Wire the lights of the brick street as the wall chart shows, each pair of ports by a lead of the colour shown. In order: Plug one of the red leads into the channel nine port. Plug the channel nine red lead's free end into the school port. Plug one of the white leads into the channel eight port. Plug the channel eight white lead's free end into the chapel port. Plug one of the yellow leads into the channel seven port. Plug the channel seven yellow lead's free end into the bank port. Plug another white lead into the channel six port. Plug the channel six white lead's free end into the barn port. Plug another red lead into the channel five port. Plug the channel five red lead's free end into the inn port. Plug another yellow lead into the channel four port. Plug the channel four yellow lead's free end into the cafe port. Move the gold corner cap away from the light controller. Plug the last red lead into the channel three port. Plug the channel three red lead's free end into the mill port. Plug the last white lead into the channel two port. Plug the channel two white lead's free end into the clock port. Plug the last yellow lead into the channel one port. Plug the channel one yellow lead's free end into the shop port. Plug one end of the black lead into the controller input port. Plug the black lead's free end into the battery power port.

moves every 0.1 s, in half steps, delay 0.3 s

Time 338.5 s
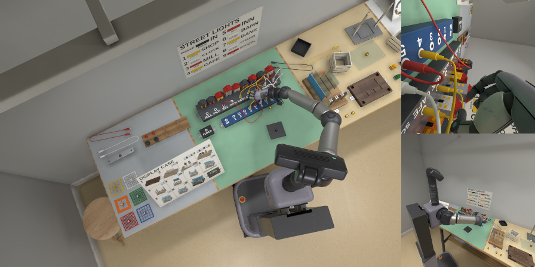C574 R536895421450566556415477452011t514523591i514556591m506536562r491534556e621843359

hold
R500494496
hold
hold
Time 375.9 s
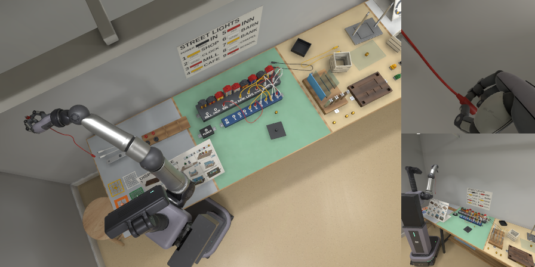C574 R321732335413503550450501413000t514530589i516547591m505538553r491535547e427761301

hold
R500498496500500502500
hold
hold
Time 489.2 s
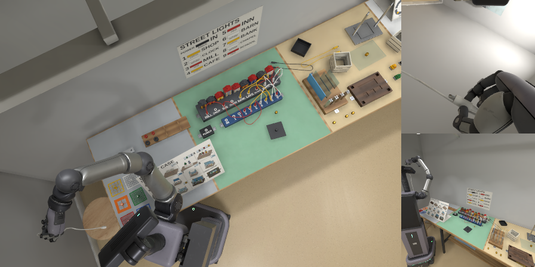C574 R355726238416542466538500407002t515528590i516546591m505538553r492536547e417765297

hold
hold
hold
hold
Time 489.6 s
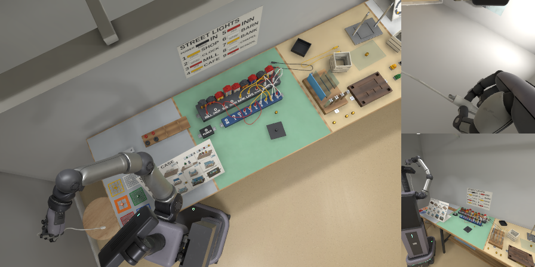C574 R355726238416542466538500407002t515528590i516546591m505538553r492536547e417765297

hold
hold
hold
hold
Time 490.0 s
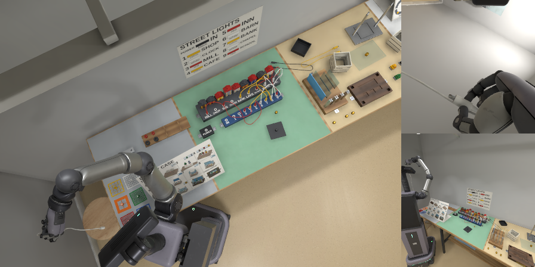C574 R355726238416542466538500407002t515528590i516546591m505538553r492536547e417765297

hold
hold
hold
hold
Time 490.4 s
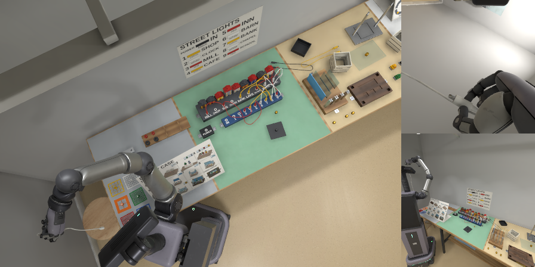C574 R355726238416542466538500407002t515528590i516546591m505538553r492536547e417765297

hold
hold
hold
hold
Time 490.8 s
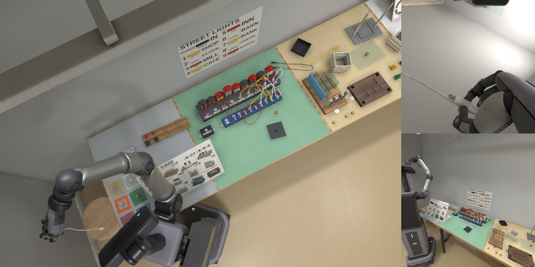C574 R355726238416542466538500407002t515528590i516546591m505538553r492536547e417765297

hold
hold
B499500496
B497499488
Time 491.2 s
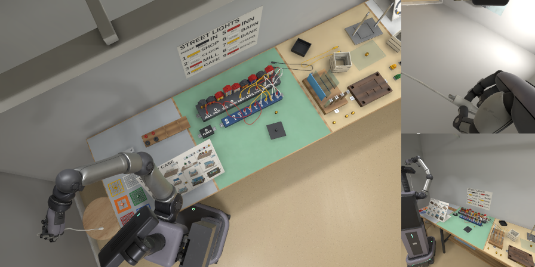C574 R355726238416542466538500407002t515528590i516546591m505538553r492536547e417765297

B495498477
B493498465
B490498455
B488497446
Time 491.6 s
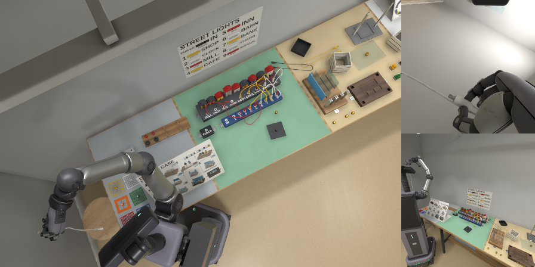C574 R356726240415542468536500407002t515528590i516546591m505538553r492536547e419765297

B486496438
B485496432
B484496427
B483496423
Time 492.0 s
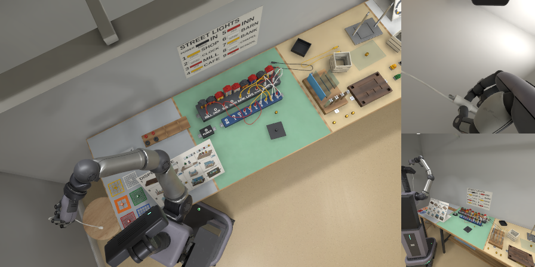C574 R365726251411542480522500402002t515528590i516546591m505538553r492536547e433765299

B483496421
B483496422
R498500496 B483496424
B483497427
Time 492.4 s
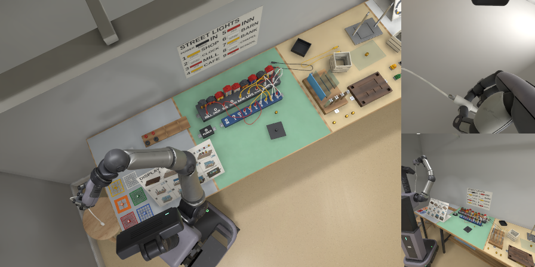C574 R381726266409542501499500400002t515528590i516546591m505538553r492536547e457765297

B485497431
B487497438
B488497446
B490497455
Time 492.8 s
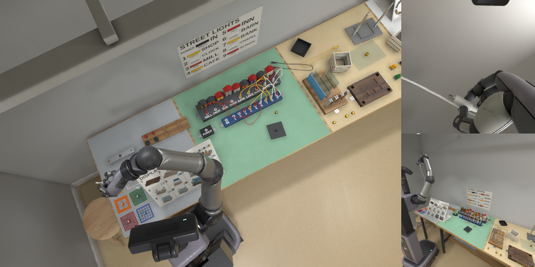C574 R400726276412541521477500403002t515528590i516546591m505538553r492536547e482765289

B493498465
B495499476
B497499487
B499498496
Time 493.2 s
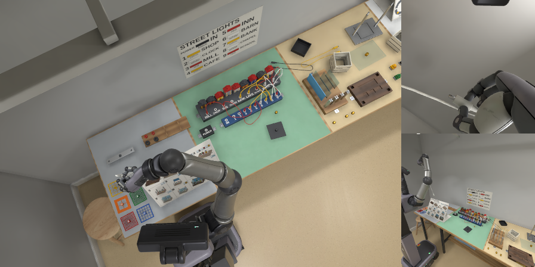C574 R414726281416541535462500408002t515528590i516546591m505538553r492536547e498765280

B500493500
B500486501
B499478501
R508498502500500502500 B498471501
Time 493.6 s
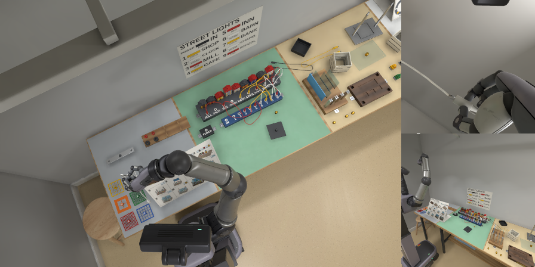C574 R417726281417542538459500409002t515528590i516546591m505538553r492536547e503765277

B498464501
B498457500
B498451500
B498446501
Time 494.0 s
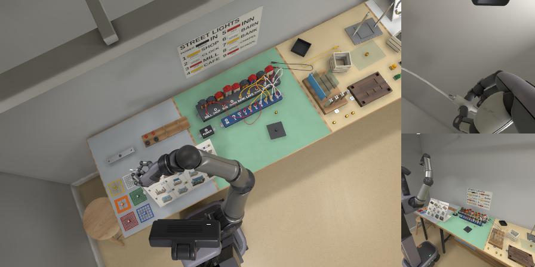C574 R426726286417541538459500409002t515528590i516546591m505538553r492536547e511765281

B498442501
B497438500
B497434500
B497432501
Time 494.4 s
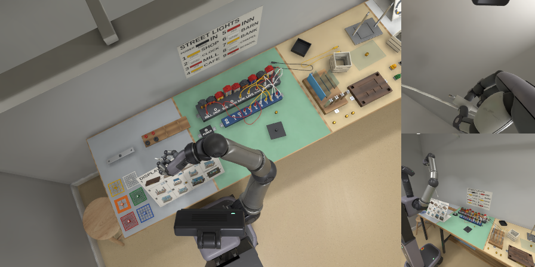C574 R444726293417541537459500409002t515528590i516546591m505538553r492536547e530765290

B497430501
B497429501
B497428501
B497429501
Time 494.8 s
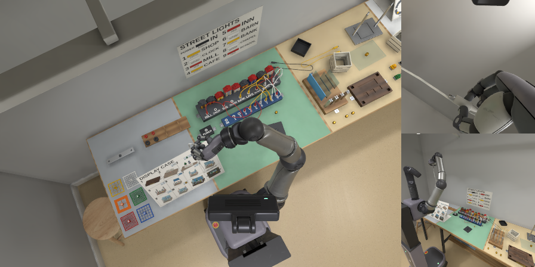C574 R473726306417541537459500409002t515528590i516546591m505538553r492536547e555765301

B497430501
B497432501
B497435500
B497440500
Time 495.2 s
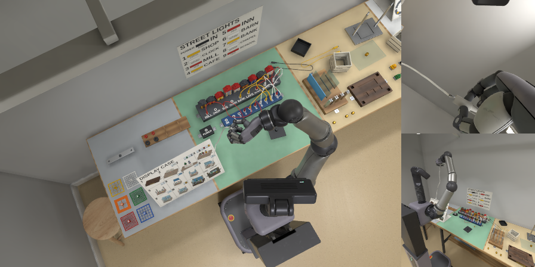C574 R502726319417541537459500409002t515528590i516546591m505538553r492536547e584765314

B497444501
Rt500510495 B498449501
B498454501
B498460500
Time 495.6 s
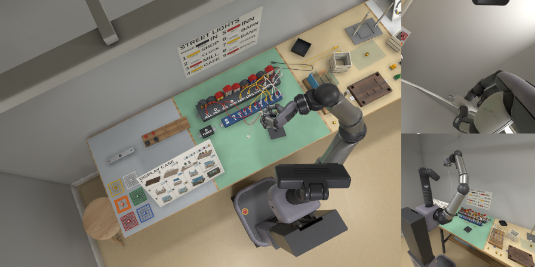C574 R527726330417541537460500409002t515528590i516546591m505538553r492536547e610765325

B499467500
B499474500
B499481500
B499489500
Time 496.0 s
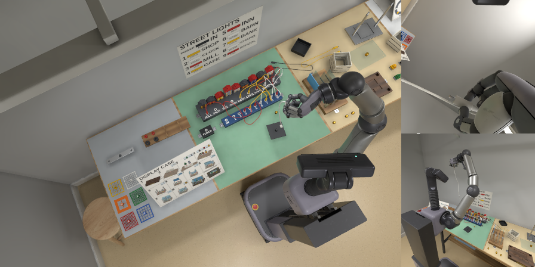C574 R545726338417541537460500408002t514528590i516546591m505538553r492536547e628765334

hold
hold
hold
hold
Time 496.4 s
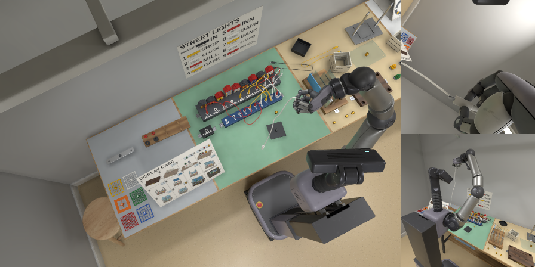C574 R551726341416541537460500408002t513528590i516546591m505538553r492536547e636765337

hold
hold
hold
hold
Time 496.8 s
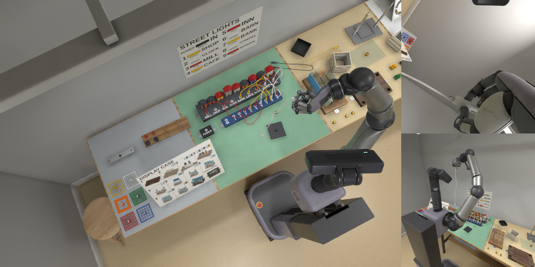C574 R550726341417541537460500408002t513528590i516546591m505538553r492536547e636765337

hold
hold
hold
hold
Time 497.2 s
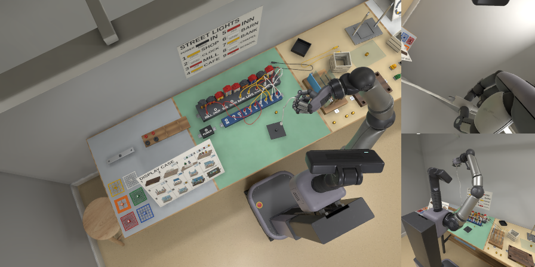C574 R551726341417541537460500408002t513528590i516546591m505538553r492536547e636765337

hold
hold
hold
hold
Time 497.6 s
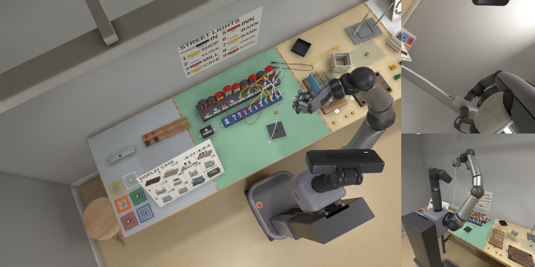C574 R551726341417541537460500408002t513528590i516546591m505538553r492536547e636765337

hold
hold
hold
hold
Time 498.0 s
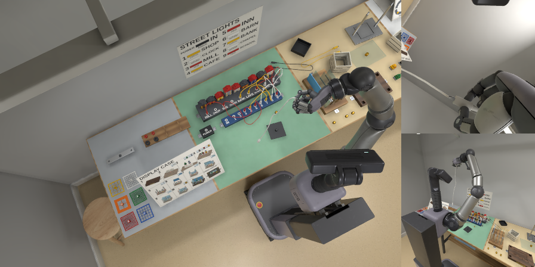C574 R551726341417541537460500408002t513528590i516546591m505538553r492536547e636765337

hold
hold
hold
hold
